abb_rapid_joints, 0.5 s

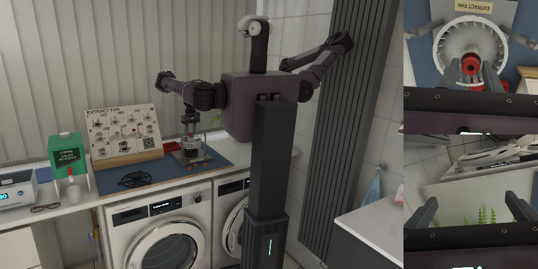R joints -5 132 3 129 -58 30 135, 366 -342 315, 0 0 -100, -9 100 0, 110. L joints 96 26 -112 75 -73 10 150, 567 164 172, 0 0 -100, -18 98 0, 37. Torso joints 901. Base. Camera -956 533 739, 90 -26 -34, -28 -96 0
T_ROB_R: MoveAbsJ [-5.1,132.5,2.8,128.6,-58.0,29.6,134.9], vmax, fine, tool0;
T_ROB_R: g_MoveTo 110.0;
T_ROB_L: MoveAbsJ [96.2,25.9,-111.5,74.6,-73.2,10.0,149.7], vmax, fine, tool0;
T_ROB_L: g_MoveTo 36.8;
Set_torso [900.8];
Set_base [0.0,0.0,0.0];

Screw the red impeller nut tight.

T_ROB_L: MoveAbsJ [96.6,25.7,-112.4,74.9,-72.6,10.5,143.6], vmax, fine, tool0;
T_ROB_L: g_MoveTo 0.0;
Set_base [0.2,-0.1,0.0];
